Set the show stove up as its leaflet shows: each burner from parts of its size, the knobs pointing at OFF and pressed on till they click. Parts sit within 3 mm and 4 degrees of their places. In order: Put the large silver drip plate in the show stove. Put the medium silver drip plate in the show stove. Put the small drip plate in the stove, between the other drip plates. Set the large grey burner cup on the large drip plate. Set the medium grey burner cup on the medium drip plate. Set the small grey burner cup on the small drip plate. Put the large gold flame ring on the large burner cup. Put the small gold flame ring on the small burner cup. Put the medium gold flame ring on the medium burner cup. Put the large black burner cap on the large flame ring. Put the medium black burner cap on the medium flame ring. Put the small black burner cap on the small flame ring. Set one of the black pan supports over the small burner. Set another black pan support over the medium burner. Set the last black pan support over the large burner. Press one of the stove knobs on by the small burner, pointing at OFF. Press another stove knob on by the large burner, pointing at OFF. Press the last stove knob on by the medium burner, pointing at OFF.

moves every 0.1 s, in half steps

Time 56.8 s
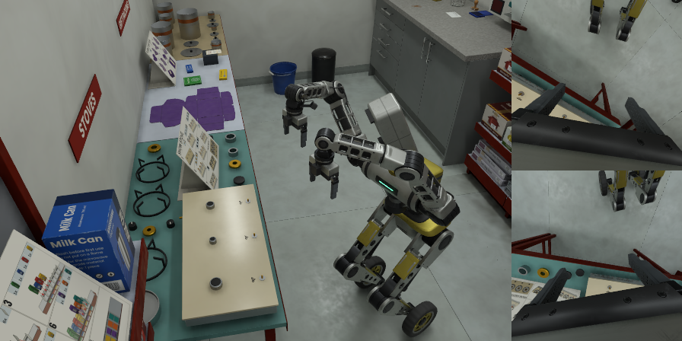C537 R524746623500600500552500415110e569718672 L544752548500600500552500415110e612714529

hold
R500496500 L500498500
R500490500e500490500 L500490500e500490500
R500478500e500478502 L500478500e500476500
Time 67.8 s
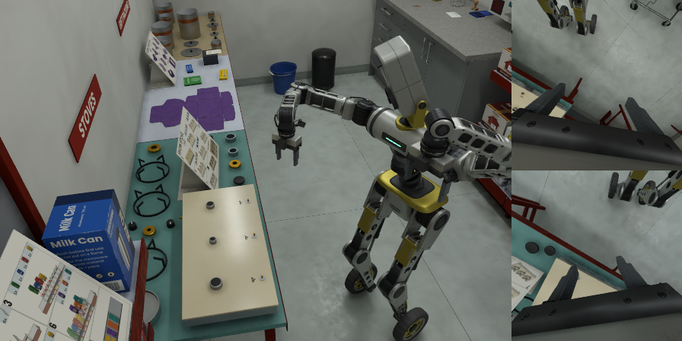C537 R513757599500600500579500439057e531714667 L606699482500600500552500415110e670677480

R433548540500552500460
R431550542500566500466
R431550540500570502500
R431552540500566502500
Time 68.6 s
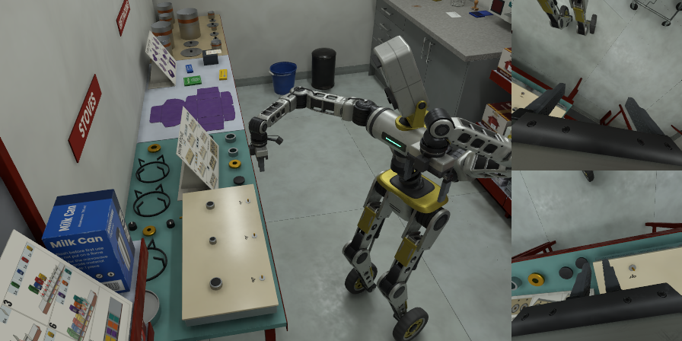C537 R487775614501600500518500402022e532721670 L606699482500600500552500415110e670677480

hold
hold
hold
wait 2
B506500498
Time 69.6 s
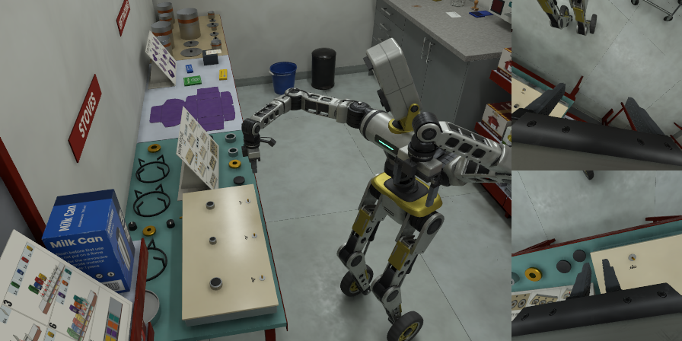C537 R477776612500600500515500401022e524722667 L594699477500600500551500414110e658677473

B557499486
B561499484
B564499483
B564499483
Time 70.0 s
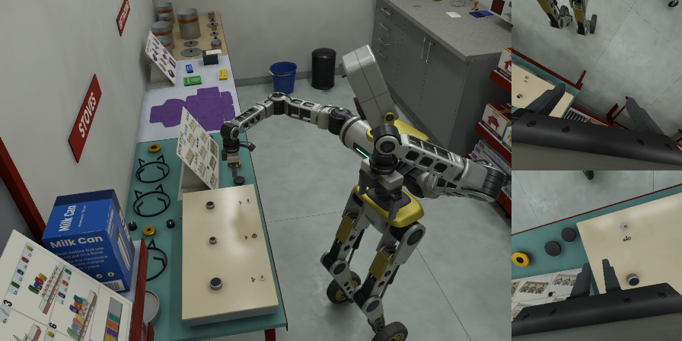C537 R455776607500600500510500401022e505722659 L566699465500600500546500411110e630677459

R500500500 B562499484
B557499485
B551499486
B543500488
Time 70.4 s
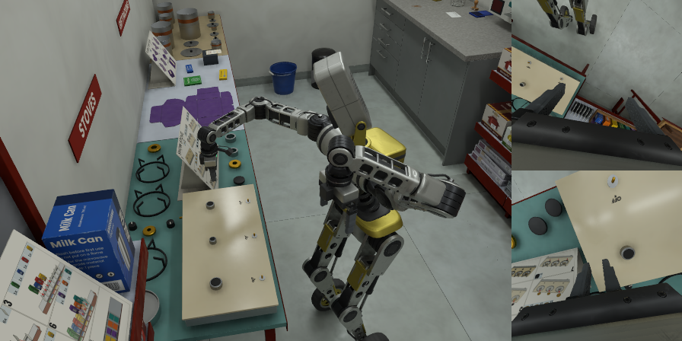C537 R434776602500600500505500400022e486722652 L537699456500600500542500409110e601677447

B533500491
B521500494
L504498502 B509500498
B503500505
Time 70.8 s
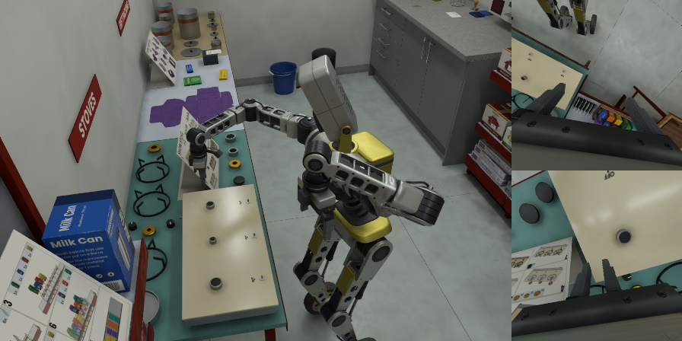C537 R425776601500600500503500400022e479722649 L526699452500600500540500409110e589677442

B505500516
B512500530
R498502496 L498502496 B518501543
B522501554
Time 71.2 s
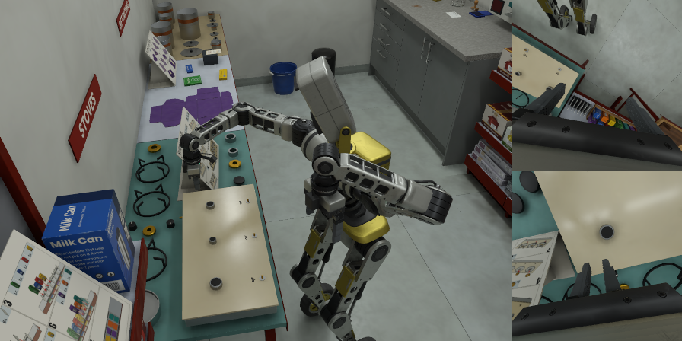C537 R418776586500600500512500401022e467722639 L531699447500600500548500412110e595677442

R500500496 B525501562
L502500500 B528501568
B529502572
B529502574
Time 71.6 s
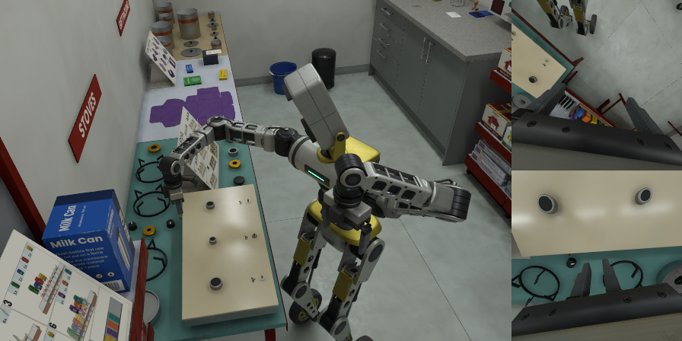C537 R405776549500600500532500405022e442722611 L544699436500600500565500424110e608678443

R502498498500498500500 B529502573
B527502569
B524502562
R499500502 B521501553
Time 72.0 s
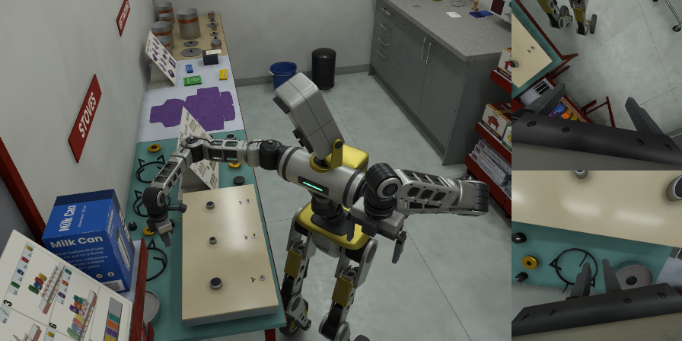C537 R400776508500600500552500414022e423722576 L560699427500600500579500439110e621678448

B517501542
R498500504 B511500530
B506500516
R500498504500502500500 L499498502
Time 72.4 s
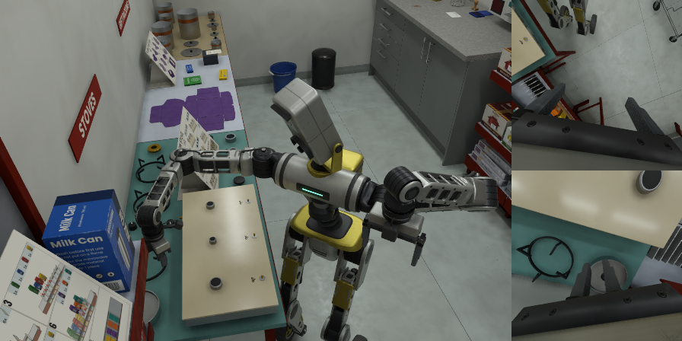C537 R401776489500600500560500420022e417722560 L568699424500600500585500447110e626678451

hold
hold
hold
hold
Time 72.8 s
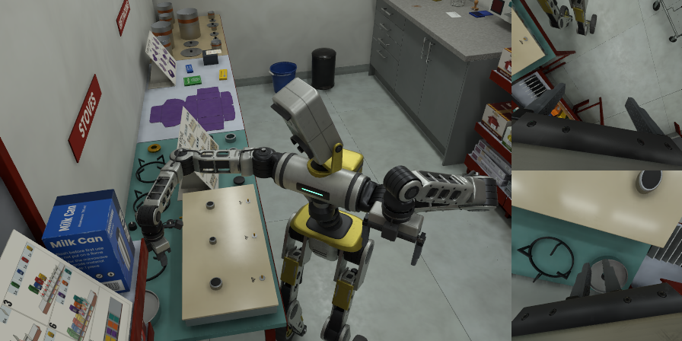C537 R401776490500600500559500419022e417722560 L568699424500600500585500447110e626677451

R480512499500504500500
R461524497500510500500
R450532496500520500500
R446536496500528500500
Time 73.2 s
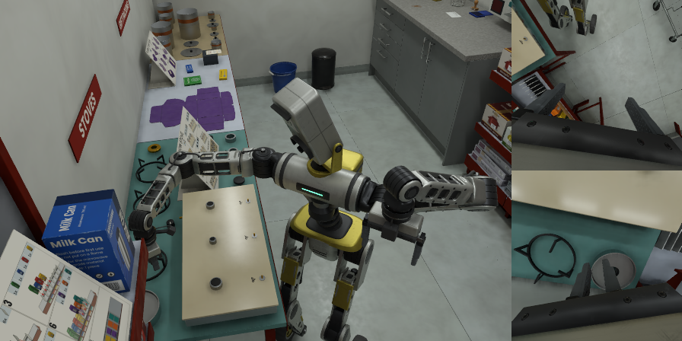C537 R392781489500600500550500413022e417723557 L568699424500600500585500447110e626677451

R448534495500532500500
R454534498500536500500
R457536495499536502500
R459540496499536502500
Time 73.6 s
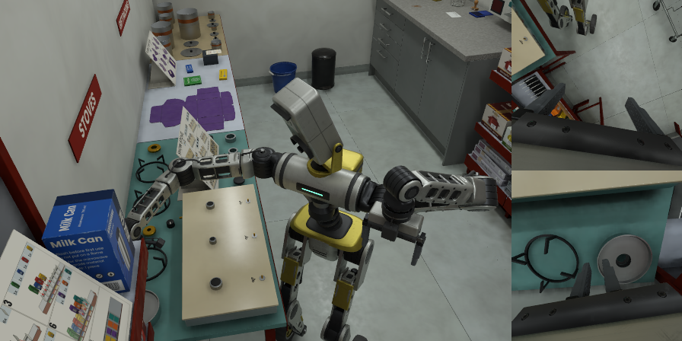C537 R382789488500600500525500403022e417726551 L568699424500600500585500447110e626677451

R459546496499534502500
R463554496500530500500
R475552496500520500500
R488542498499510502500
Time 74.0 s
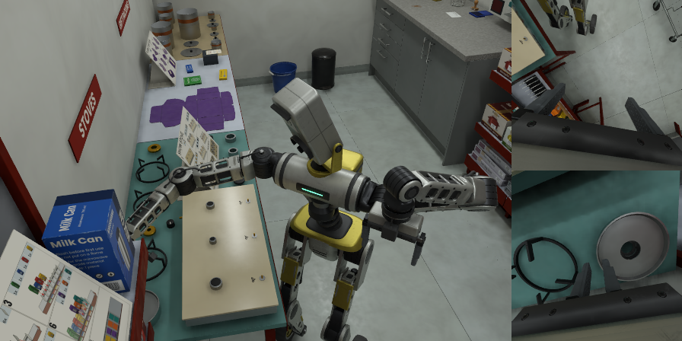C537 R375800487501600500506500400022e418731544 L568699424500600500585500447110e626677451

R496524500
R497510501
R498504499
hold
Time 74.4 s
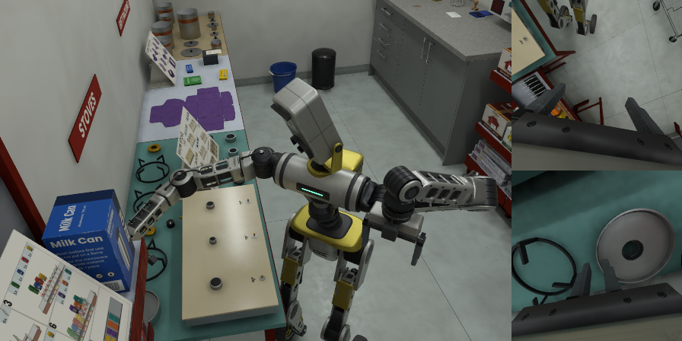C537 R375803487500600500505500400022e419733543 L568699424500600500585500447110e626677451

R500500500
hold
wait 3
R500510500
R498522499
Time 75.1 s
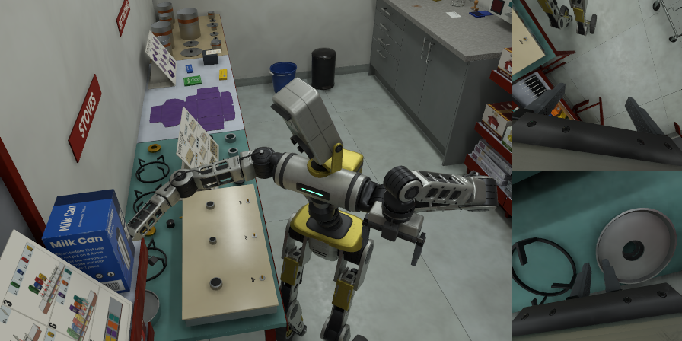C537 R375804488500600500505500400022e419733543 L568699424500600500585500447110e626677451

R497532496
R497534496
R498528499
R500520500
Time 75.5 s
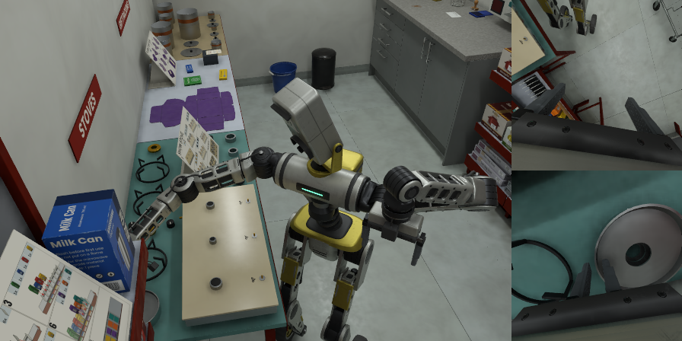C537 R374811487500600500505500400022e420736540 L568699424500600500585500447110e626677451

R500512500
hold
hold
hold
R500500500500500500478
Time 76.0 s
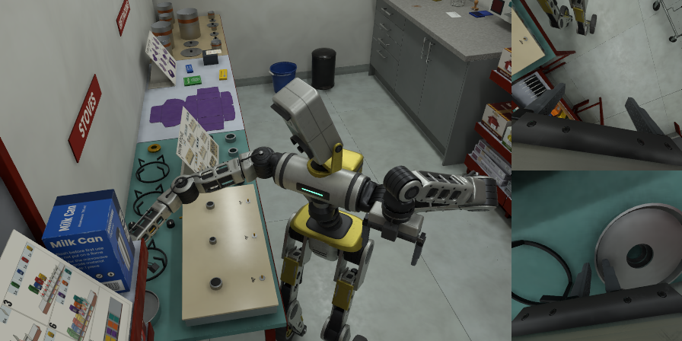C537 R374812487500600500505500400022e420737539 L568699424500600500585500447110e626677451

Re499492497
hold
hold
hold
hold
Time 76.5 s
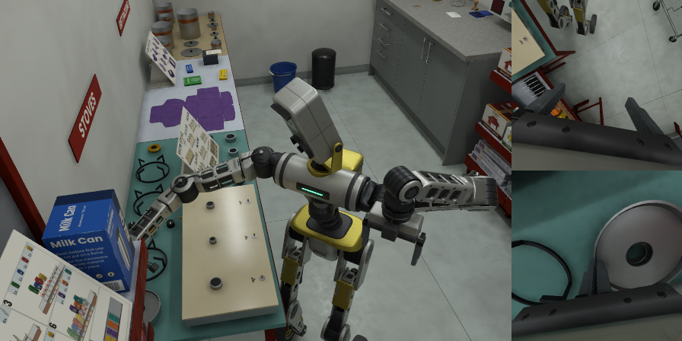C537 R374812487500600499505499400004e420736539 L568699424500600500585500447110e626677451

R502478501
R505452503
R522430505
R543422509500498500500
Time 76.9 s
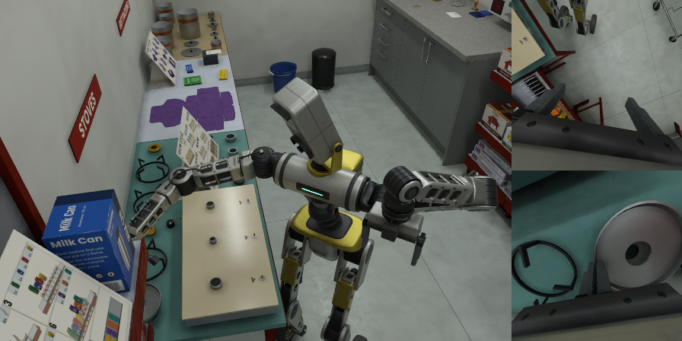C537 R376803488500600500505500400004e418732544 L568699424500600500585500447110e626677451

R561424512500494500500
R576434515501492498500
R585442518501490498500
R590448518501488498500
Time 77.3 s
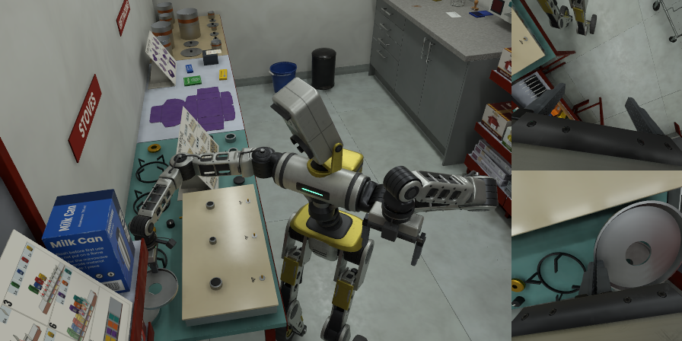C537 R394786491499600500512500401004e417726558 L568699424500600500585500447110e626677451

R592456519501486498500
R593462520501486498500
R598468521499486497500
R601474520499486497500e504488527
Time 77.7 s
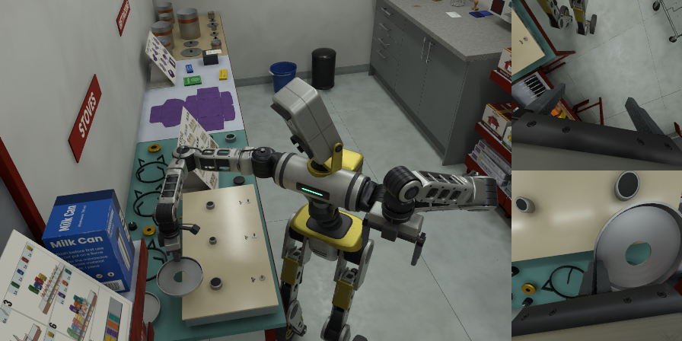C537 R412779495499600500522500402004e418723567 L568699424500600500585500447110e626677451

R601486520501488498500e502492517
R601500520501490498500e501498512
R593522520501492498500e502506505
R580538516501494498500e498506499
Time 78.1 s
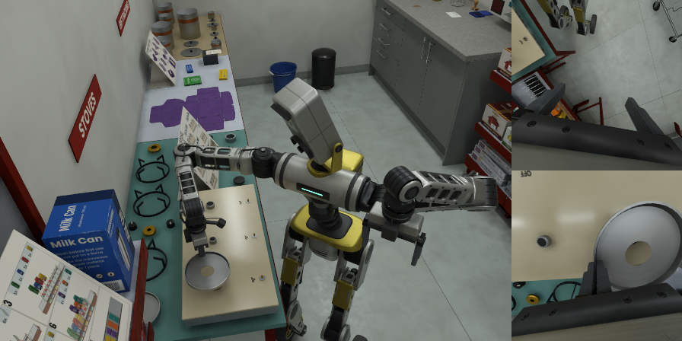C537 R436781500499600500529501404004e419723570 L568699424500600500585500447110e626677451

R555544511
R528538506
R511526501
R504512500
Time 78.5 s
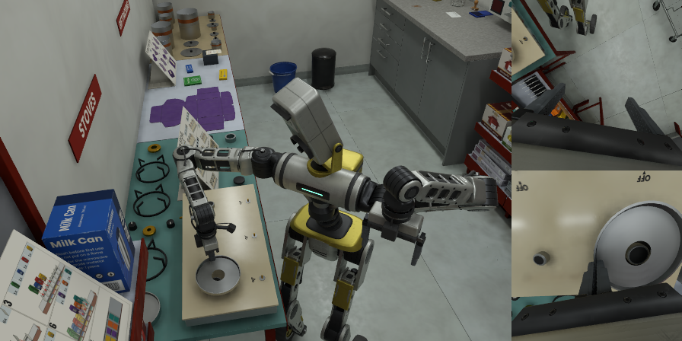C537 R441788501500600501530501405004e419725569 L568699424500600500585500447110e626677451

hold
R500500500
hold
R500500500498500499500
hold
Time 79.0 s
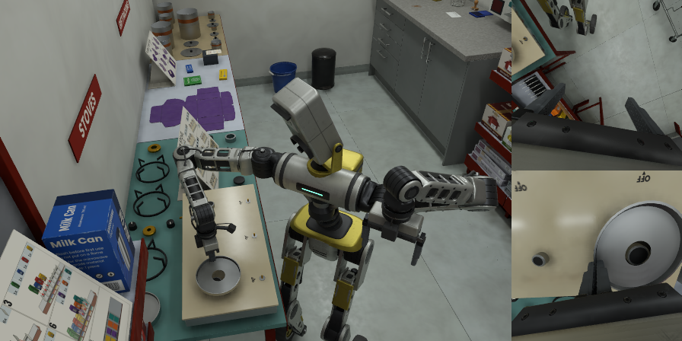C537 R441788501500600500530500405004e419725569 L568699424500600500585500447110e626677451

hold
hold
R491508491
R484516483
R486524484
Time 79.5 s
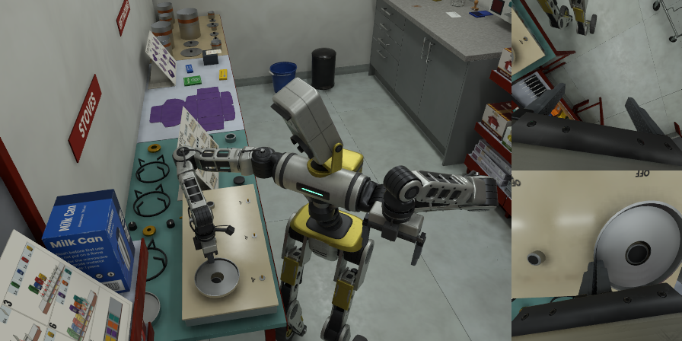C537 R440790499500600500530500405004e418725568 L568699424500600500585500447110e626677451

R491528491
R497526496
R498524499
R500520500
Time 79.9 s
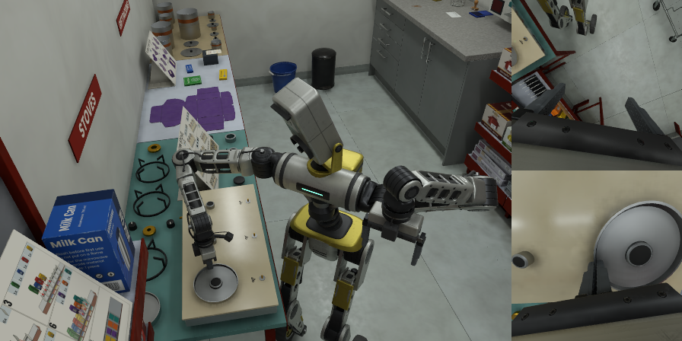C537 R439795498500600500530500405004e418727566 L568699424500600500585500447110e626677451

R500514500
R500508500
hold
hold
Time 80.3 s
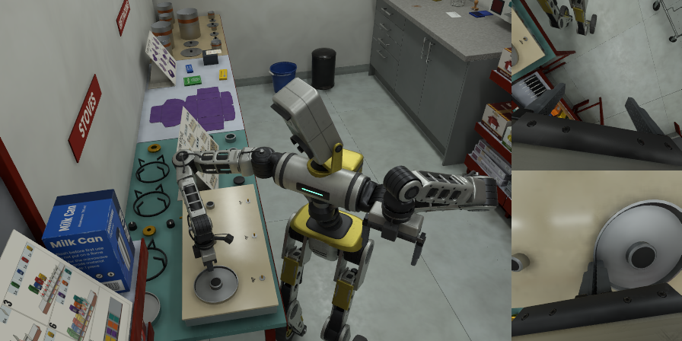C537 R439797498500600500530500405004e418728566 L568699424500600500585500447110e626677451

hold
R500500500502500501518
hold
hold
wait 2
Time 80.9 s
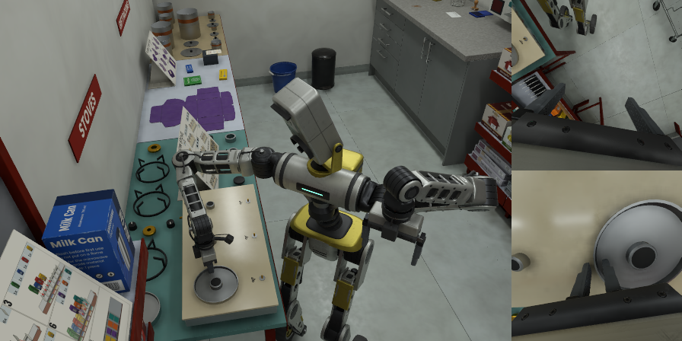C537 R439797498500600500530500405022e418728565 L568699424500600500585500447110e626677451

hold
R500476500
R492450498
R466436496500502500500
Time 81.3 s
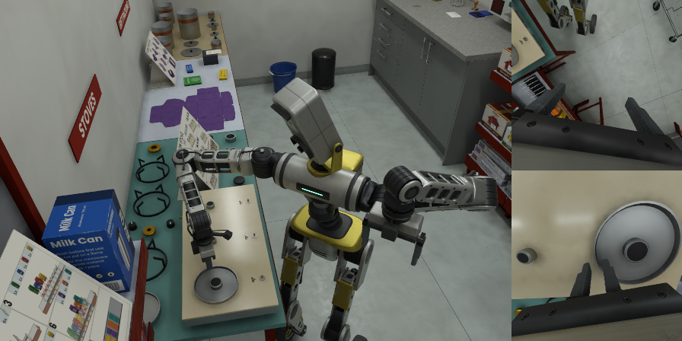C537 R437790498500600500530500405022e418726566 L568699424500600500585500447110e626677451

R438436489500506500500
R414452486500510500500
R400474483500514500500
R394496482500516500500
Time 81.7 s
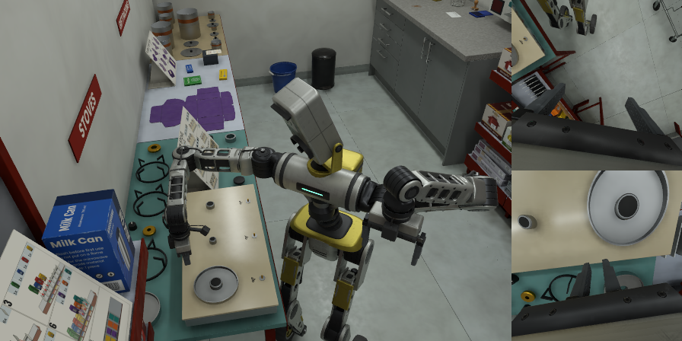C537 R418782495500600500522500402022e418724567 L568699424500600500585500447110e626677451

R394510482500518500500e494494477
R395522480499520502500e496498466
R395530480501522503500
R400542483502520501500
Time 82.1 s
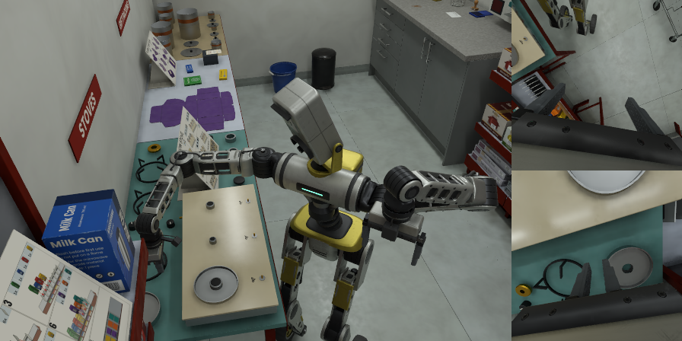C537 R395787491501600501506501400022e417724560 L568699424500600500585500447110e626678451

R405550483499518502500
R415562484499514502500
R429570485499510502500
R454564489501506503500
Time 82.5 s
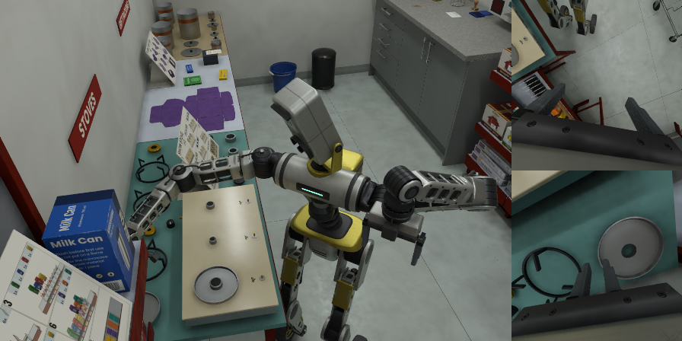C537 R378800488501600500497500400022e418730547 L568699424500600500585500447110e626677451

R478550495
R492532498
R496516500
R498506499499500502500
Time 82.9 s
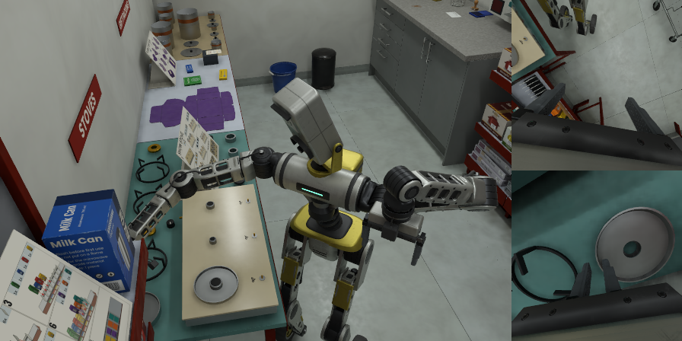C537 R376805487500600500496500400022e419733542 L568699424500600500585500447110e626677451

hold
hold
hold
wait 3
R500510500
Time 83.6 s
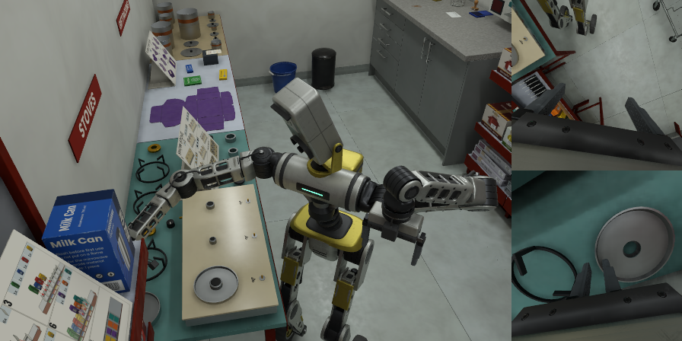C537 R376806487500600500496500400022e419733542 L568699424500600500585500447110e626677451

R500522500
R501532498
R500534500
R500530500
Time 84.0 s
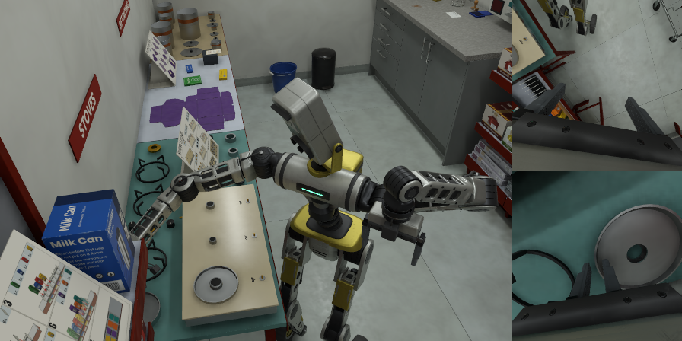C537 R376812487500600500496500400022e420736541 L568699424500600500585500447110e626677451

R500520500
R502512501
hold
hold
hold
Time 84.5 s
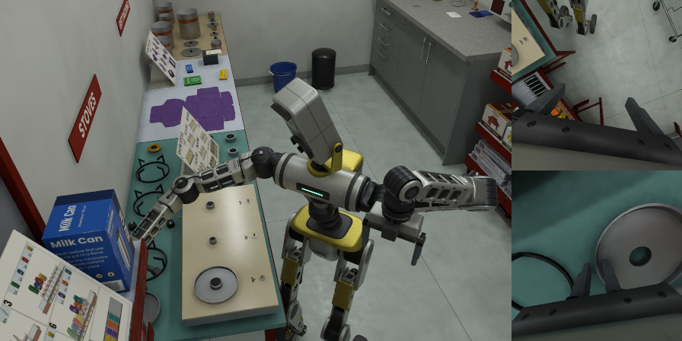C537 R376815487500600500496500400022e420738540 L568699424500600500585500447110e626677451

hold
R498498499500500500478
hold
hold
hold
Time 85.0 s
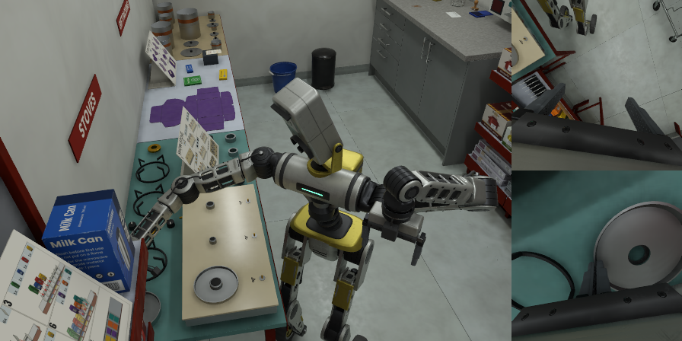C537 R376814487500600500496500400002e420738540 L568699424500600500585500447110e626677451

hold
R502502501
hold
hold
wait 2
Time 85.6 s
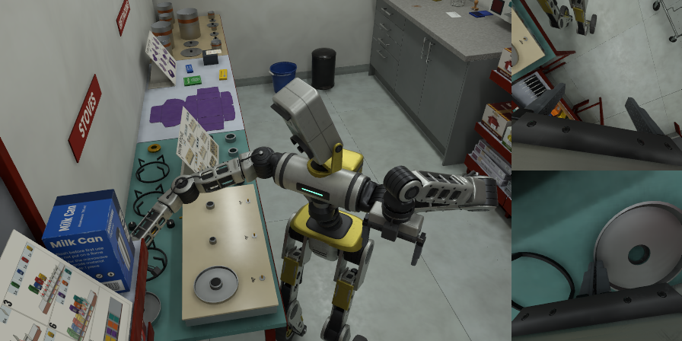C537 R376814487500600500496500400002e420738540 L568699424500600500585500447110e626677451

R501478503
R503454506
R512434520500496500500e485460544
R524428540500490500500
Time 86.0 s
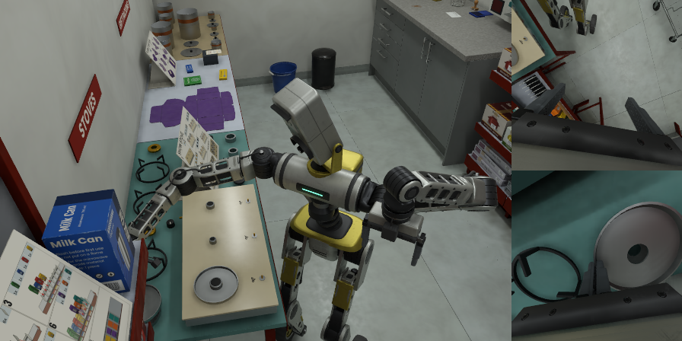C537 R377806489499600500498500400002e418733546 L568699424500600500585500447110e626678451

R531430562500480500500
R533438574499466497500
R534450581499454497500
R534458586501444498500
